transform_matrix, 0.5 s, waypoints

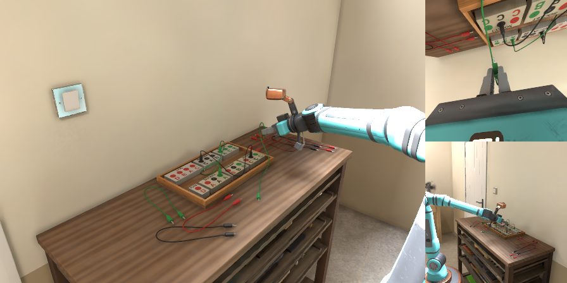R 687 -103 153, 86 23 -45, -26 97 0, 10. Base. Camera -187 695 632, 77 -48 -41, -54 -84 -1
matrix: -0.435 -0.257 0.863 0.687 -0.113 0.966 0.230 -0.103 -0.893 0.003 -0.449 0.153; gripper: 0.010
base: 0.000 0.000 0.000

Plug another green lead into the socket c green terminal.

matrix: -0.436 -0.257 0.863 0.723 -0.113 0.966 0.231 -0.094 -0.893 0.003 -0.450 0.090; gripper: 0.000
